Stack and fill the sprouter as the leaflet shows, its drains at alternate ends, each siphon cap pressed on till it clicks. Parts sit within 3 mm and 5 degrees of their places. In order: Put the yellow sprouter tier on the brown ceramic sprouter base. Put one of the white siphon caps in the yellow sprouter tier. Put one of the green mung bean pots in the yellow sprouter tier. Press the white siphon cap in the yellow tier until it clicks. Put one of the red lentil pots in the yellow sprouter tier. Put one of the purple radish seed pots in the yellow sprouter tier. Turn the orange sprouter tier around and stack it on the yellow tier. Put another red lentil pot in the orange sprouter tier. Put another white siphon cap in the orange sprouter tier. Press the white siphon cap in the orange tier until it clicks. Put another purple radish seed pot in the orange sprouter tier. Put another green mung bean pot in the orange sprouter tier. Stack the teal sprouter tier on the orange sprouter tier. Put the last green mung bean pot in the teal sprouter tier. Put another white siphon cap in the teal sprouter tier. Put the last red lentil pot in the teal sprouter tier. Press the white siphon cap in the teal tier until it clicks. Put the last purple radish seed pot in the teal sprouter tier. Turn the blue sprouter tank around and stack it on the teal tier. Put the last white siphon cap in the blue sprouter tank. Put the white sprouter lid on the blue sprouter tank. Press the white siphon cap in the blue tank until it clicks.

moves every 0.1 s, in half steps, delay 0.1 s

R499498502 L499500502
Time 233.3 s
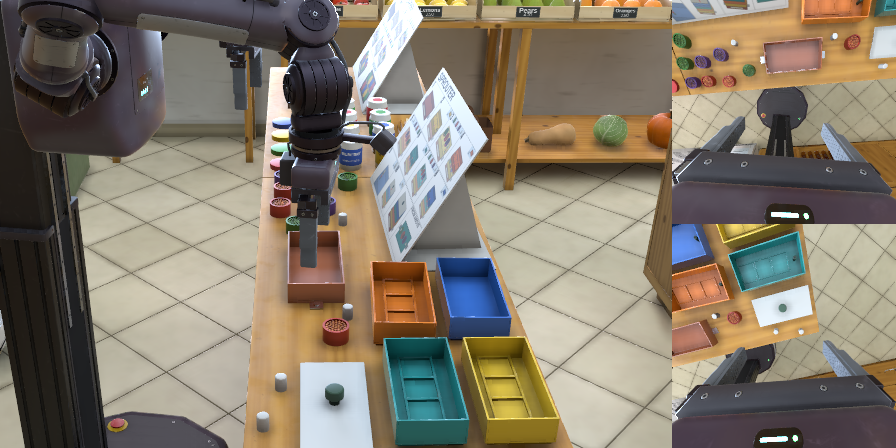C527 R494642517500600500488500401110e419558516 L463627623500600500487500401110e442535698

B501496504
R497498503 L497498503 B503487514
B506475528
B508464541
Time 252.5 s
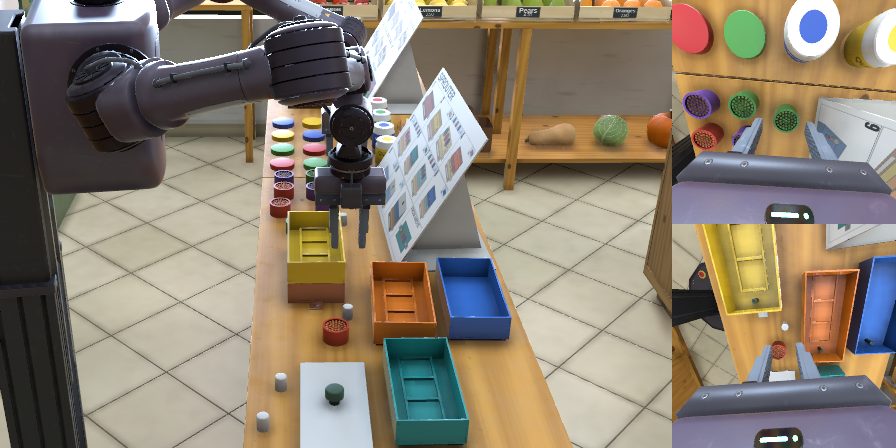C527 R506678577499600500600501505034e491579511 L507697712500600500600500504060e440593713

R498582501e518540522
R498554499e512528513
R497530497
R498514499
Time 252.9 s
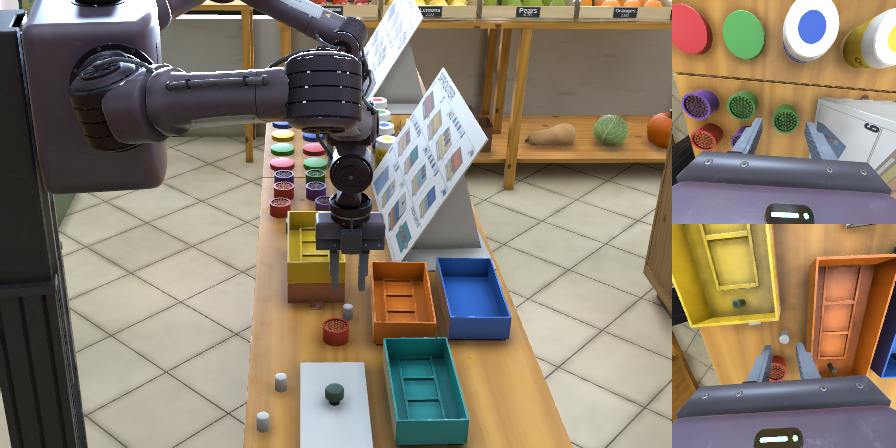C527 R506696577499600500600501505034e494588515 L507697712500600500600500504060e440593713

R498506499
hold
R499500498
hold
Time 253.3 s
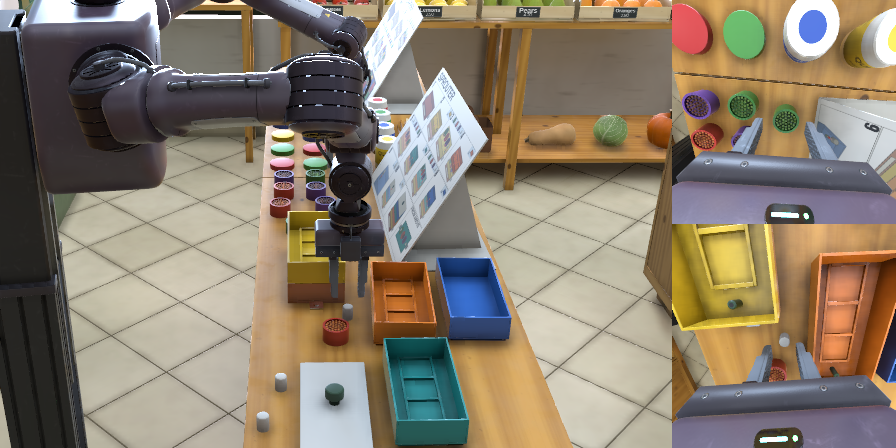C527 R506698577500600500600500505034e495589515 L507697712500600500600500504060e440593713

hold
R498520499
R498542499
R499548498
R499540498502500499475
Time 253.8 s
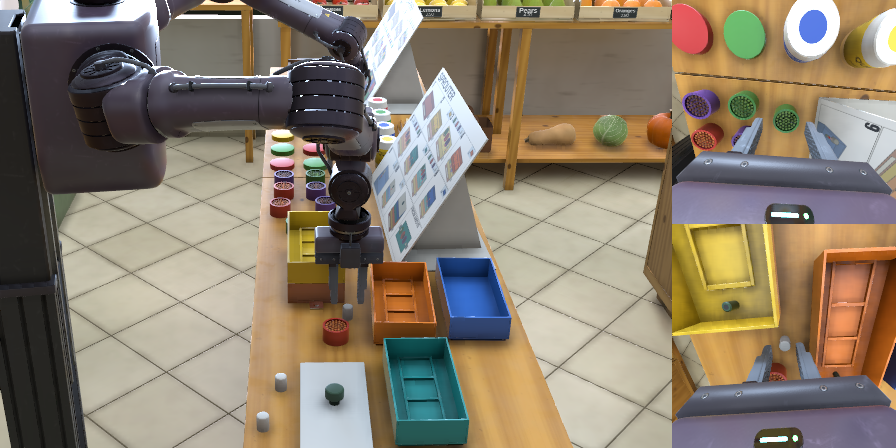C527 R506703577500600500600500505034e495592516 L507697712500600500600500504060e440593713

R498522499
hold
hold
hold
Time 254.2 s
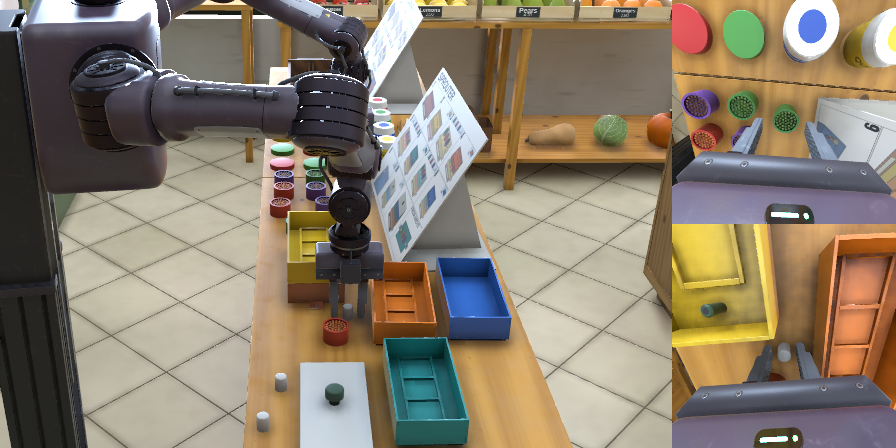C527 R506708577500600500600500505034e496596517 L507697712500600500600500504060e440593713

R499498498
hold
hold
R498496499
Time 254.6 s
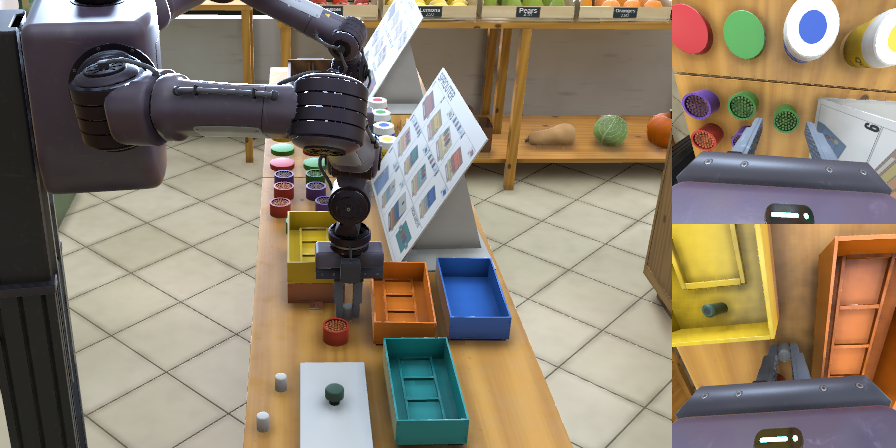C527 R506708577500600500600500505017e496596517 L507697712500600500600500504060e440593713

R498482499
R498462499
R496428501
R489404507
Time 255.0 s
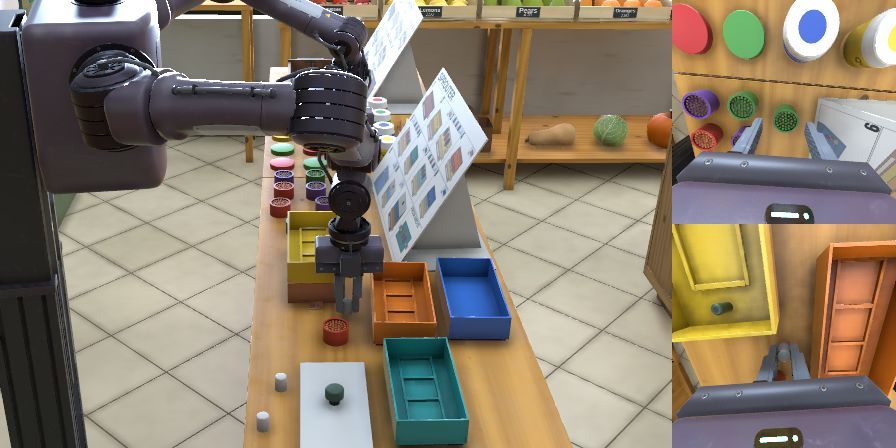C527 R506702577500600500600500505017e495591515 L507697712500600500600500504060e440593713

R467406533
R446424560
R440446570498500501500
R444466562
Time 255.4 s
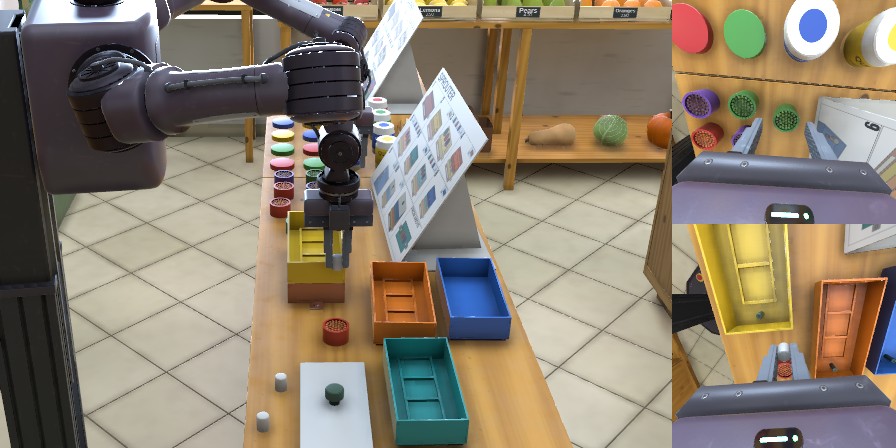C527 R500685584500600501600500504017e494585517 L507697711500600500600500504060e440593713

R467492538
R486514510e505504517
R497516497
R499508496
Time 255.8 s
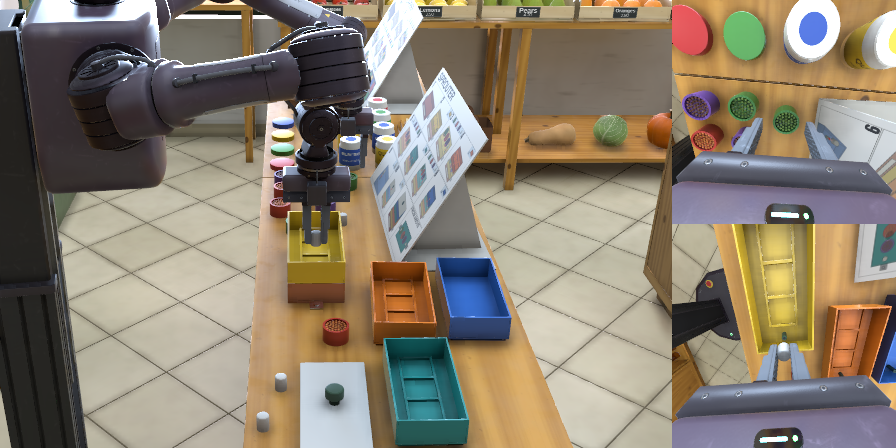C527 R492683594500600500600500504017e496584526 L507697712500600499600500504060e440593713

hold
hold
hold
hold
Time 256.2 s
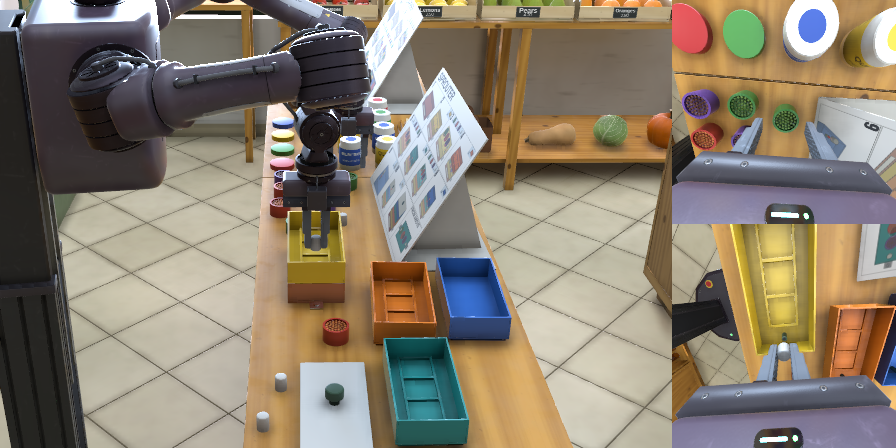C527 R493684594500600500600500504017e496584526 L507697712500600500600500504060e440593713

R499500496
hold
hold
hold
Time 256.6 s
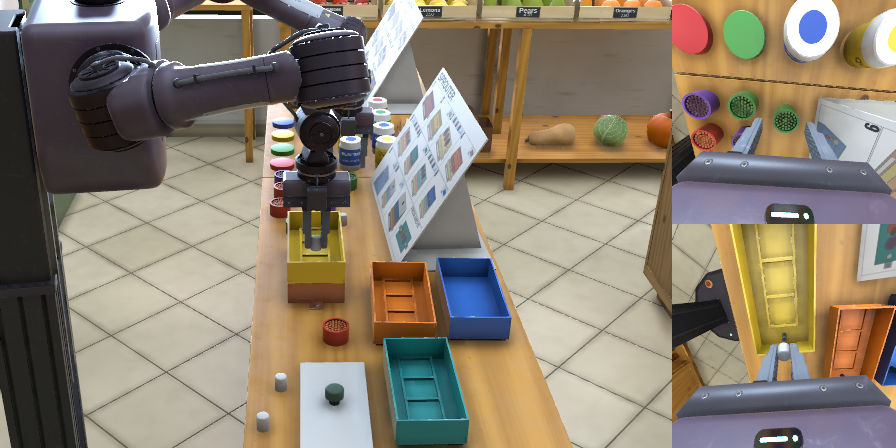C527 R493684593500600500600500504017e496584526 L507697712500600500600500504060e440593713

hold
R498510499 L501520496
R499524498 L505540495
R499532498 L503544495
R499534498 L499536496499500498472
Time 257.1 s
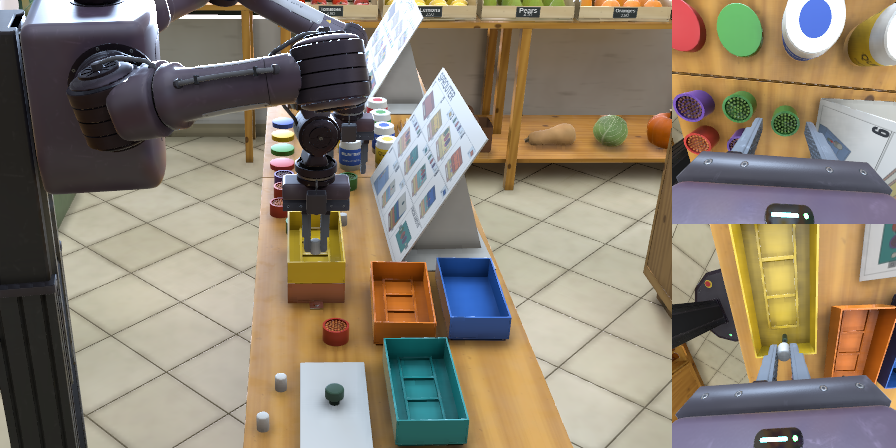C527 R493686594500600500600500504017e497586527 L508701711500600500600500504060e442595712

R498528499 L498520499
R497522497
R497518497 L497498497
R499518498500500500511 L497498497
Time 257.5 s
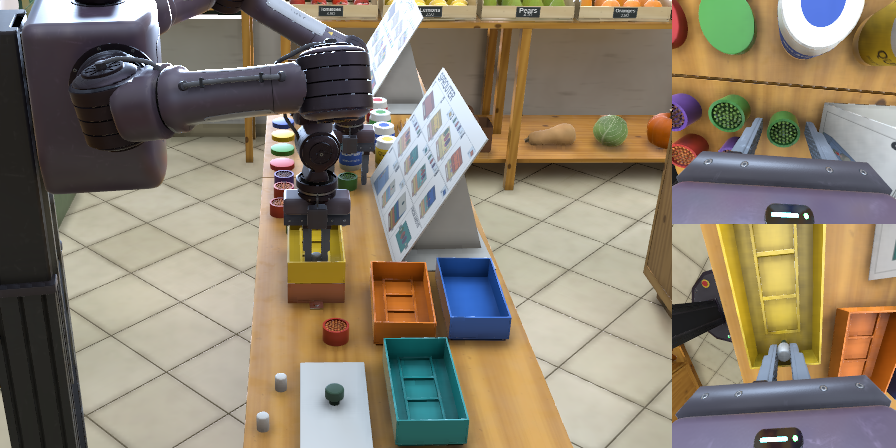C527 R493693594500600500600500504017e498590528 L508707711500600499600500504060e443598711

R499510498
hold
hold
hold
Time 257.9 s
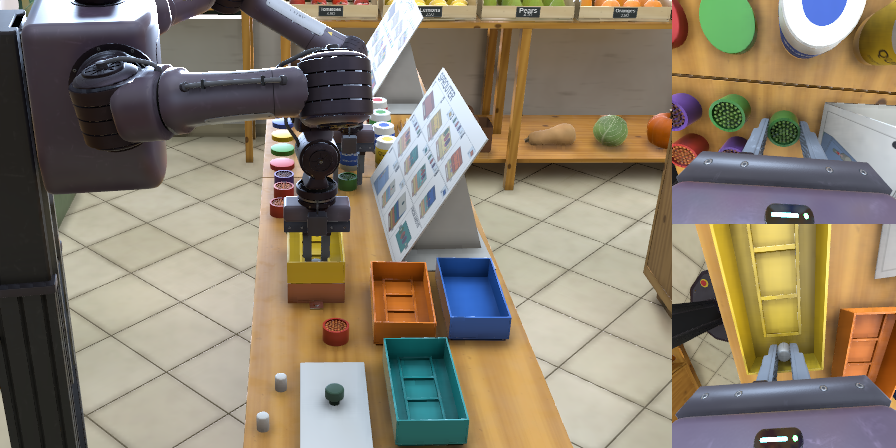C527 R493696594500600500600500504022e498591529 L508707711500600499600500504042e443598711

hold
L497496497
L497484495
R499496498 L497468488
R498476499 L490450463
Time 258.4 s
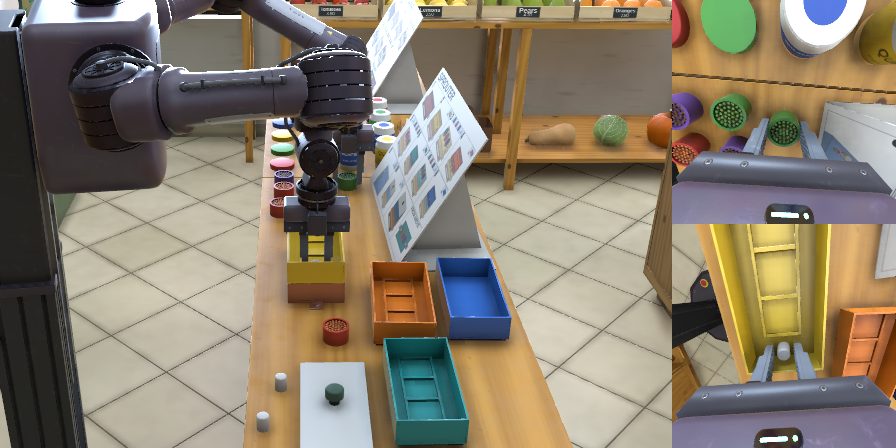C527 R493695594500600500600500504028e498591529 L508706711500600499600500504042e443597712

R495456497 L482440432
R480468495e496478499 L479440412
R468492496 L476446403
R477510498 L477456397
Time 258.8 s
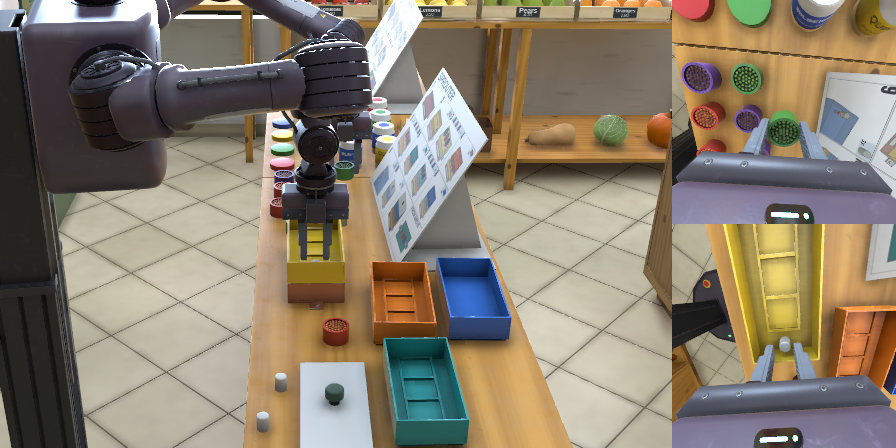C527 R491689594500600500600500504028e497587528 L505694698501600500600499504042e439592713

R491518498 L478464394
R498520499 L476472393e529484478
R499516498 L475478389
L474484387
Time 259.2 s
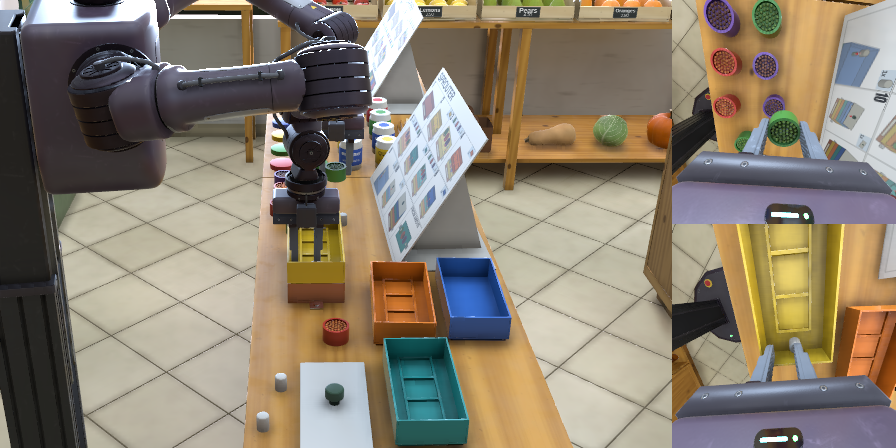C527 R488692594500600500600500504027e498589529 L500686676501600500600499504042e441588711

R499510496 L477488388
R499488496 L479492390
R501464487 L477494390
R514460459 L476496401500500500500e551498449
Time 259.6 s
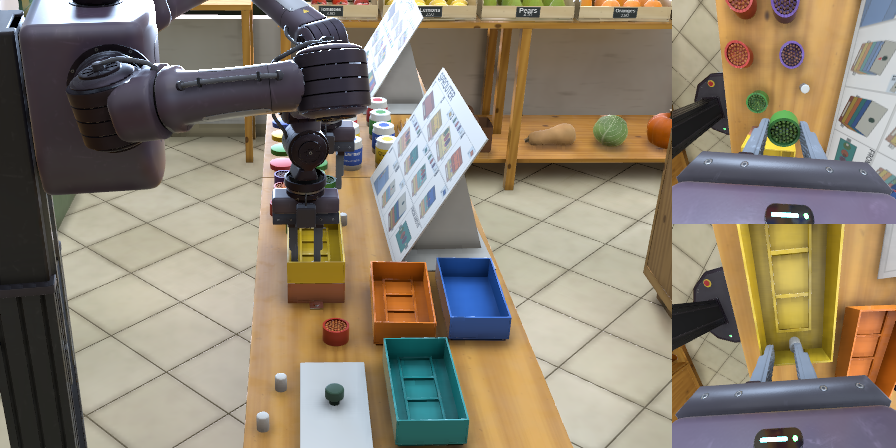C527 R488691593500600500600500504028e497588529 L495684651501600500600499504042e451587704

R526474425502500499533 L476496417e543496451
R531510405 L485496442
R536538402500500500500 L491498467
R536548410e474520432 L496500485
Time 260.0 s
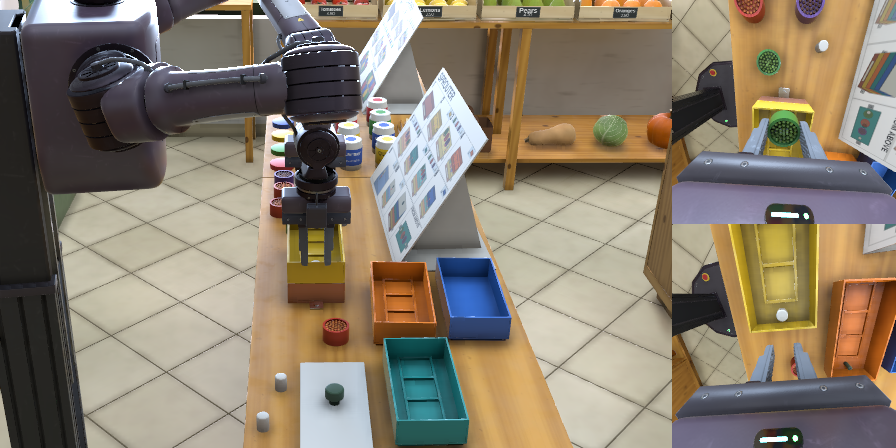C527 R494687579500600501600500505028e493586513 L491683633501600500600499504042e460586694

R531542423 L498500494
R520526449
R509514471e489518476
R502506485e494518485
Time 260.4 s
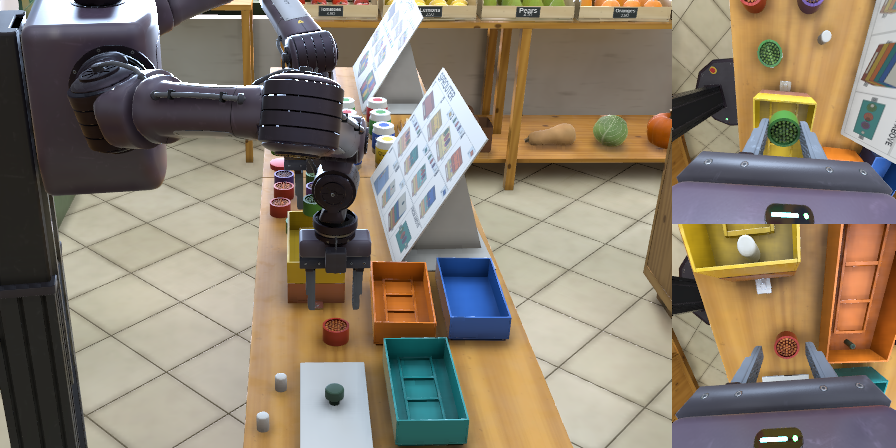C527 R501696562500600501600500505061e487591498 L491683631500600500600500504042e461587693

R500502494e498514492
Re502508499
hold
hold
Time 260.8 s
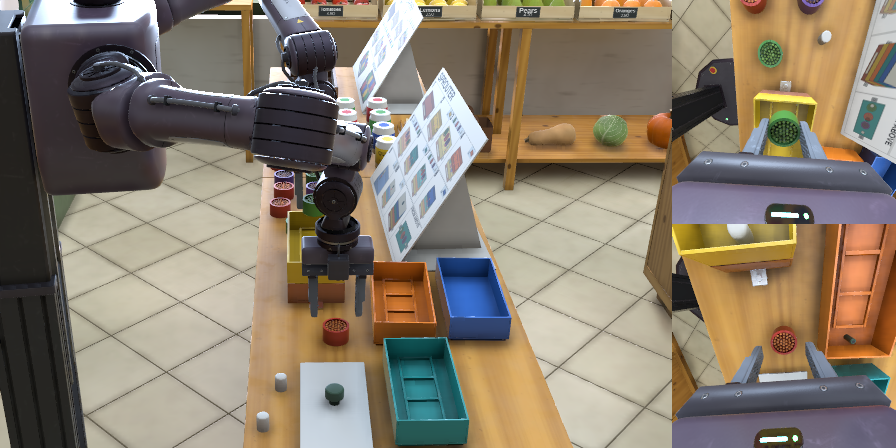C527 R501697561500600500600500505061e487593497 L491683631500600500600500504042e461587693

hold
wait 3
R497498503 L497500503
hold
hold
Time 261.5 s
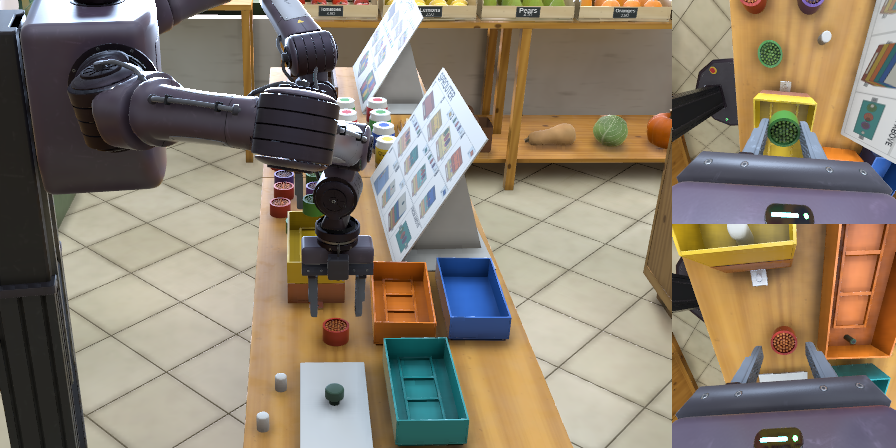C527 R501697561500600500600500504061e487593497 L491683631500600500600500504042e461587693

hold
R498520501 L498516501
R498542501 L498536501
R499546502 L500548500
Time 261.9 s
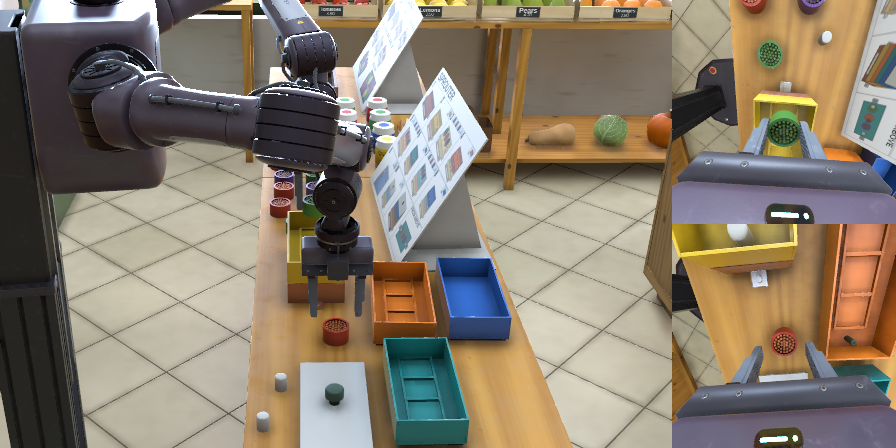C527 R501699561500600500600500504061e487594498 L491685631500600500600500504042e461587693

R499538502500500500472 L500548500
R498520501 L498538501
L496524499500500500513
R498498501 L496510501
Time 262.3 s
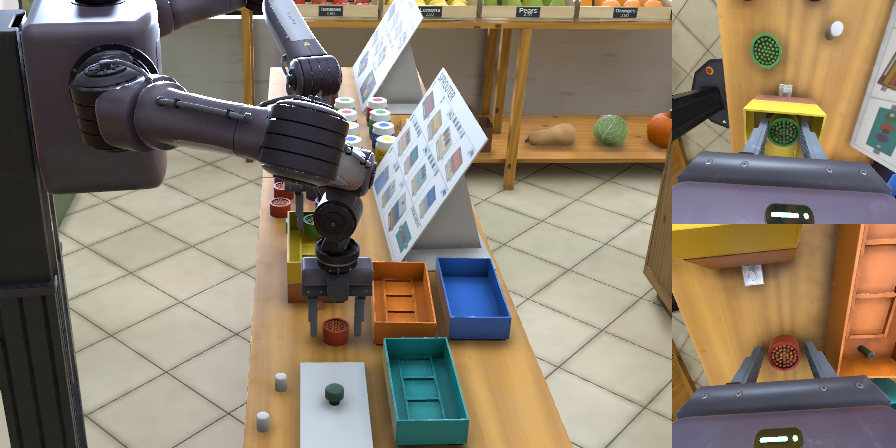C527 R501707561500600500600500504061e489598500 L491695631500600500600500504042e463593692

hold
L498500501
R498496501
R498486501
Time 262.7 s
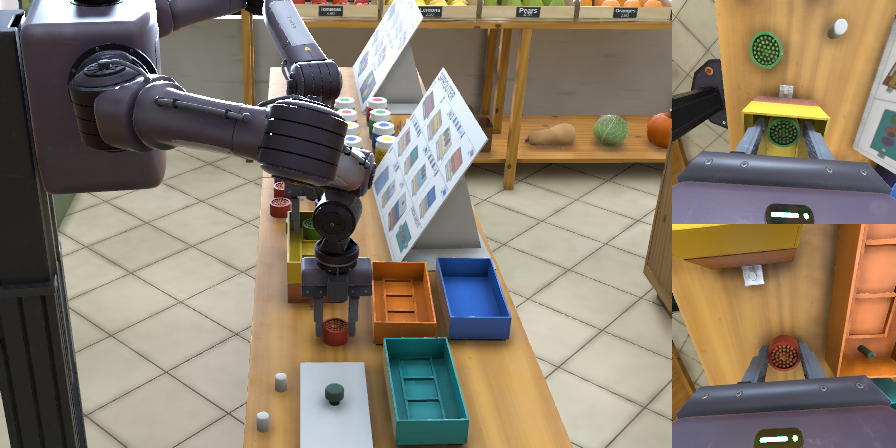C527 R501707561500600500600500504042e489598500 L491696631500600500600500504055e463594691

R497468505 L498496501
R493444520 L498482501
R489428538e509460525 L497466503
R487424561e520460544 L496440509
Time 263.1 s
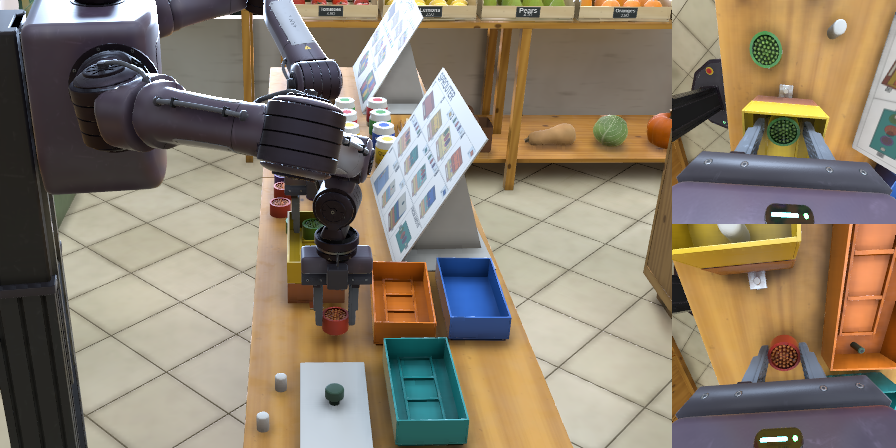C527 R501700563500600501600500504042e488595499 L491695631500600500600500504055e463593692

R484430579e527470561 L500426523
R483444591e529474579 L505458559
R481456600e528476590 L506506592500498500505
R481466607e521466604 L510528607
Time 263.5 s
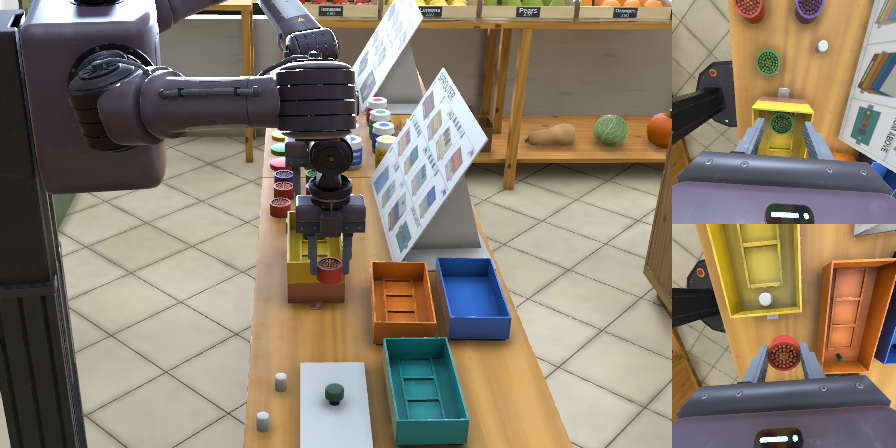C527 R498685579500600500600500504042e493587512 L492683637500600500600500504055e457587697

R481474607e514470608 L510534609
R480482605e509488605 L507536606
R479490601e504500600 L508534599
R482502588 L509530589
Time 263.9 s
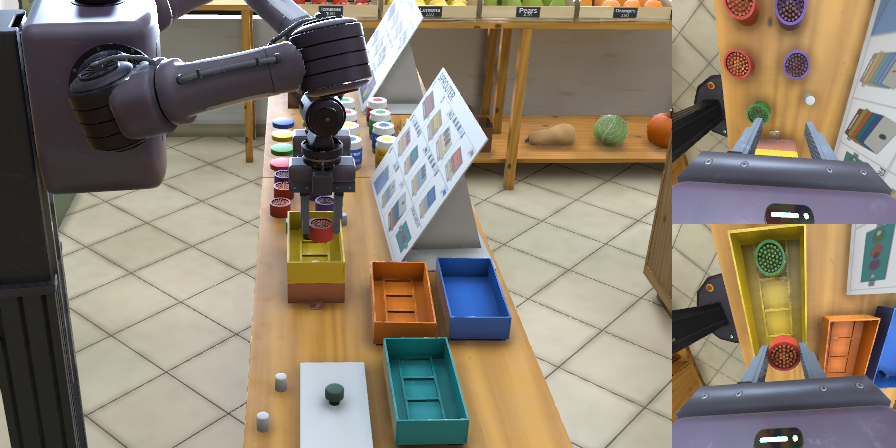C527 R494680603500600500600500504042e497582535 L494691661500600499600500505060e446590708

R487510568 L505526575
R493514537 L505516548
R497516511 L502506524
R498512499 L500500508
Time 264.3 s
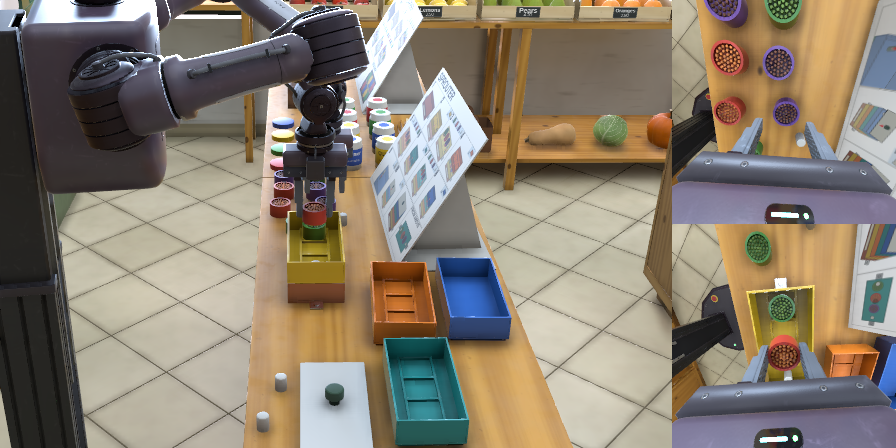C527 R491681618500600500600500504042e496584550 L496697678500600499600500505060e440593713

R497506497 L499500504
R498502499
hold
hold
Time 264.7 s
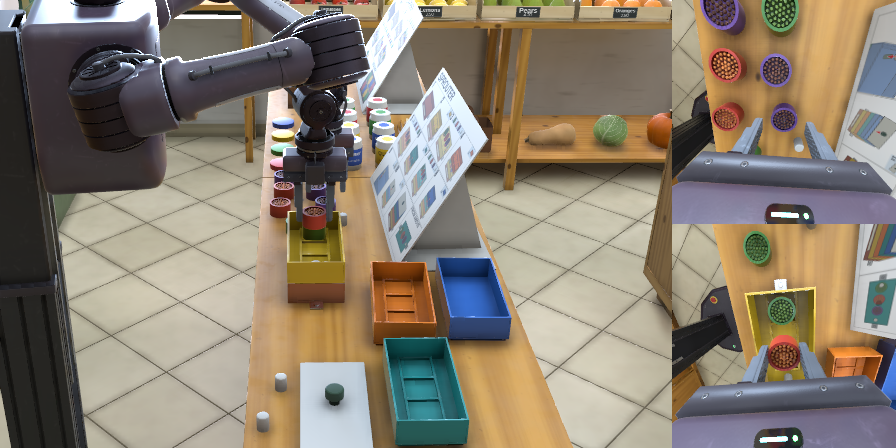C527 R491683618500600500600500504042e496585550 L496697680500600500600500505060e439593713

hold
hold
hold
R498498494 L499498496
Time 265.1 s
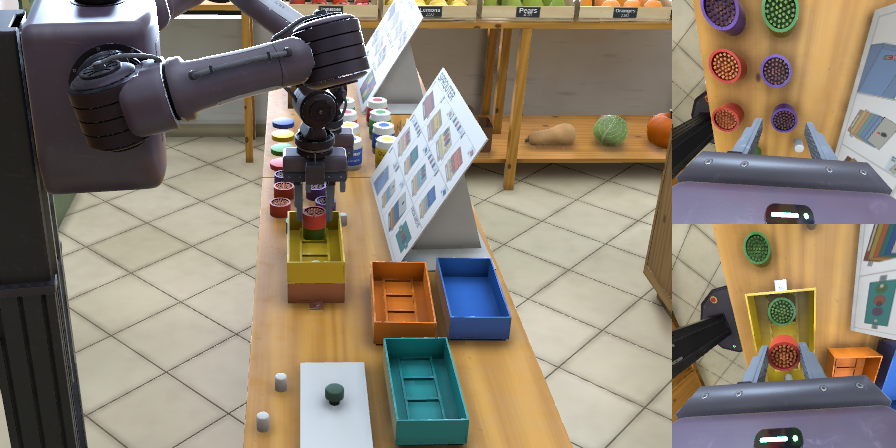C527 R491683619500600500600500504042e496585551 L496697680500600500600500505060e439593713

R500500494 L498498494
hold
hold
R497498497
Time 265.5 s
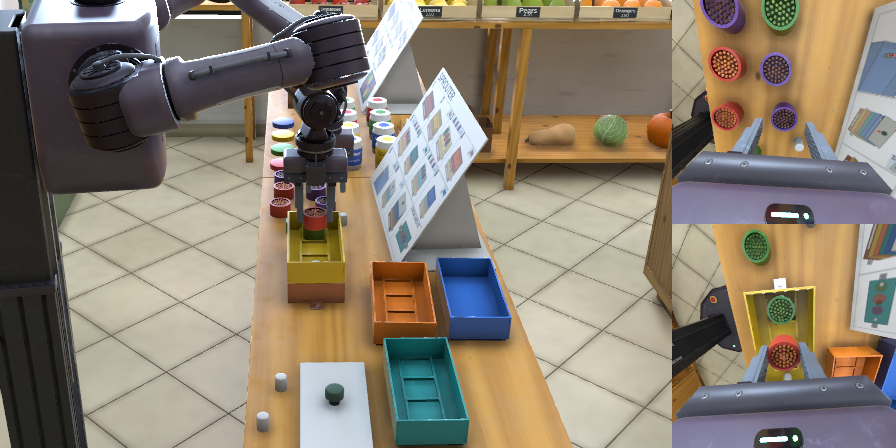C527 R492684618500600500600500504042e497585550 L496697679500600500600500505060e439593713

hold
R498506499 L498508499
R498524499 L499528498
R500538500 L499542498e522512488
R500548500 L499542498
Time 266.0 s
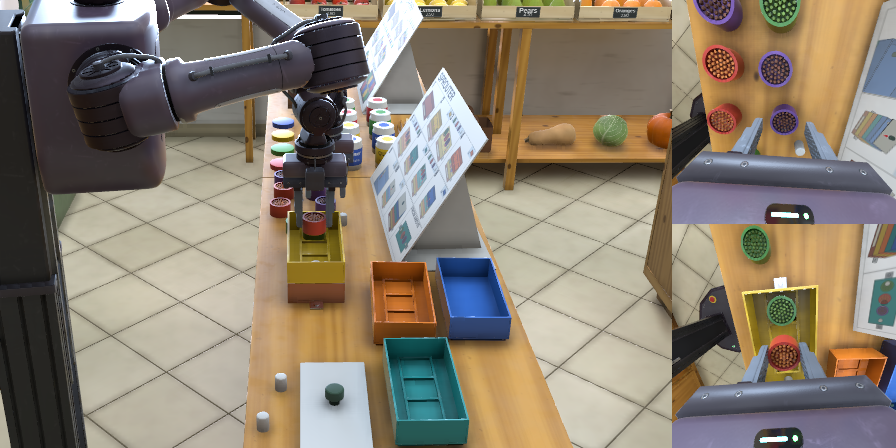C527 R491687618500600500600500504042e497587551 L496701679500600500600500505060e440595713

R499544498 L499530496500502500472
R497532497
R497516497499500498513 L497500497
R497506497
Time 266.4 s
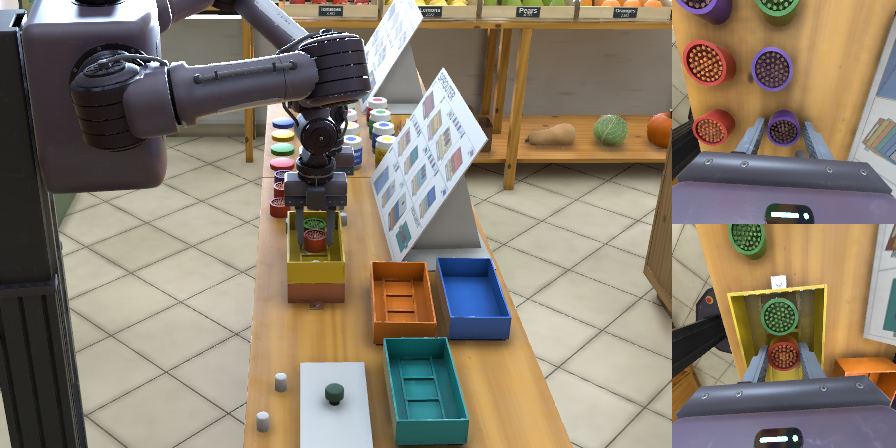C527 R492696618500600500600500504042e497592552 L496707679500600500600500504047e443596711

L498498499
hold
R498492499 L499492496
R498478499 L498480494
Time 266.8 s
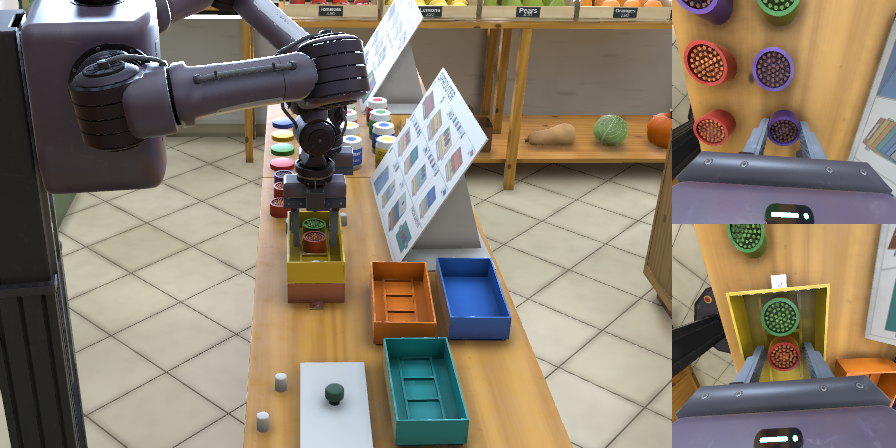C527 R492696618500600500600500504055e497593553 L496707679500600500600500504042e443596712

R500456494 L496464478
R505428488e496456478 L495448450
R521428470e497456464 L494440423
R546460440500502500500e501472440 L493434411
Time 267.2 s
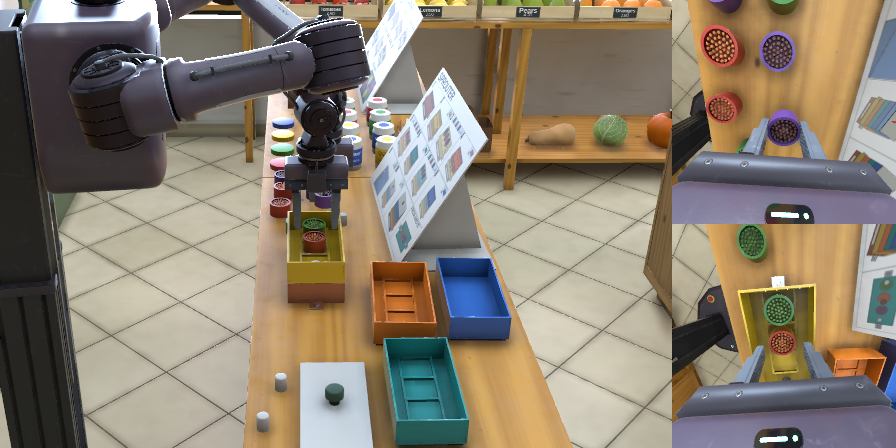C527 R493685617501600500600499504055e497587550 L496698672500600500600500504042e443594711

R565492419501504502540e502490429 L494436406
R574508412501502502540e500498430 L495442402
R573512415500502500540 L492450401
R571512415499502498540 L492458399
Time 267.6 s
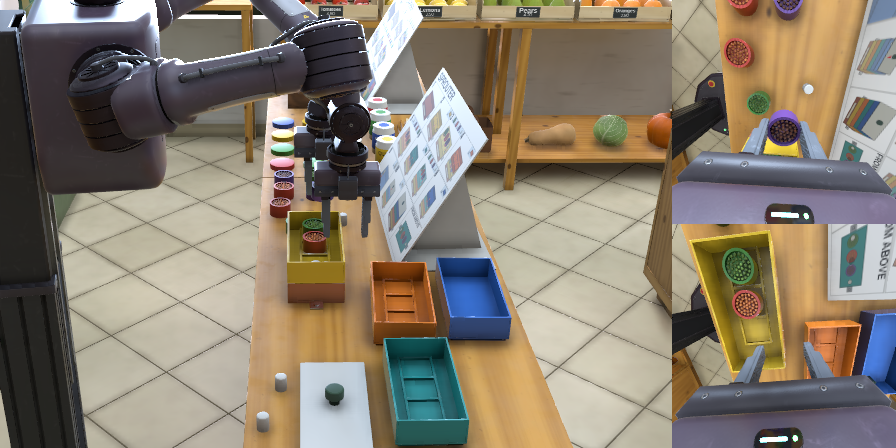C527 R508683600500600500600500503056e497583535 L495685651500600500600500504042e450588705

R570512413499502498540 L490468393e555478434
R570512413500504500532 L491478389e555468419
R568514420 L493488386e554478413
R556518431 L493494388
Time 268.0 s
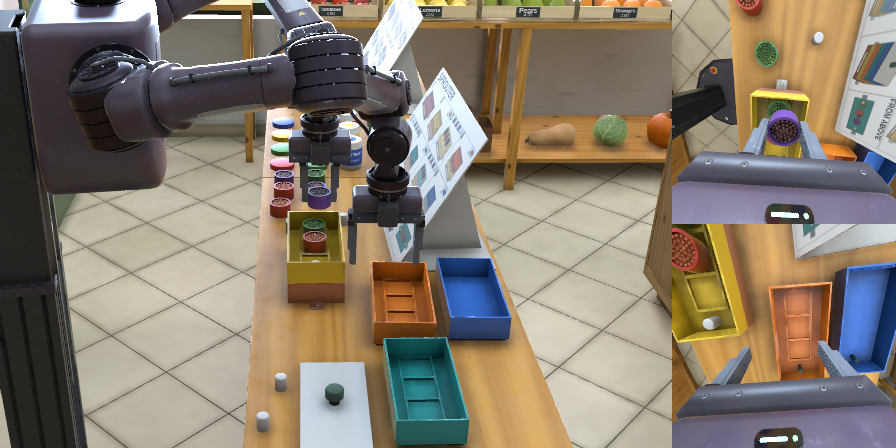C527 R523686581500600500600500500096e495584522 L493679628500600500600500504042e461582691

R537520453499502498500 L492500399
R517524479 L492508415
R501520498 L493512442
L495516474
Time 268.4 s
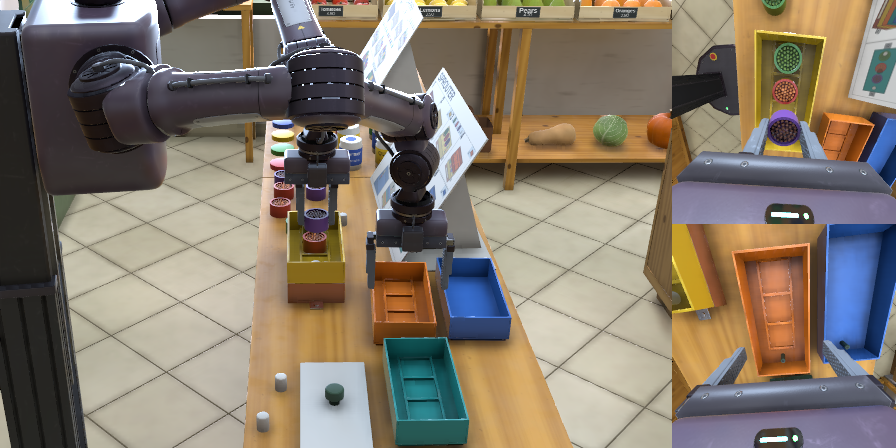C527 R531692572500600500600500500110e495587517 L492680606500600500600500504042e471583673

L499516496
L499512502
hold
hold
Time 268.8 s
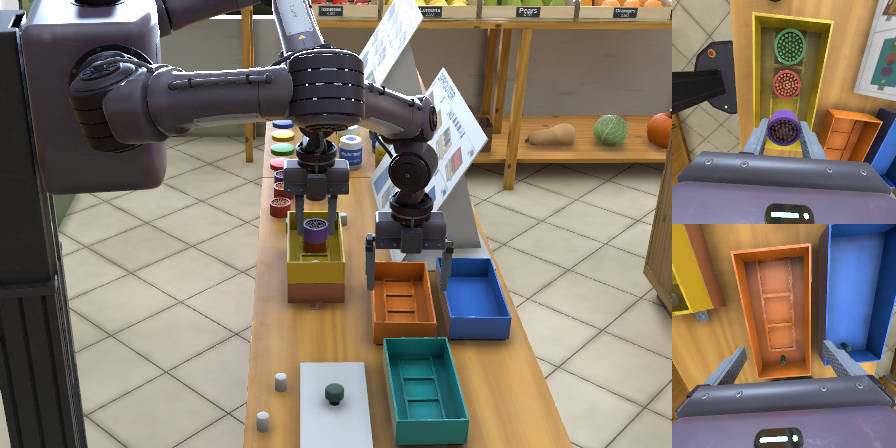C527 R531692573500600500600500500110e495588517 L492683605500600500600500504042e472585670

L496500501
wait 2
L499498502
hold
R497498503 L497498505
